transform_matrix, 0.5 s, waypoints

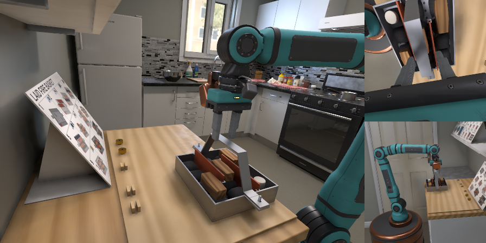R 494 -22 164, 1 0 -100, 97 23 1, 44. Camera 716 420 355, -22 -92 -32, -98 20 7
matrix: -0.226 0.974 0.012 0.494 0.974 0.226 0.002 -0.022 0.000 0.012 -1.000 0.164; gripper: 0.044

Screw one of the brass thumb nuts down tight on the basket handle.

matrix: -0.474 0.880 0.009 0.672 0.880 0.474 -0.003 -0.148 -0.007 0.006 -1.000 0.173; gripper: 0.041
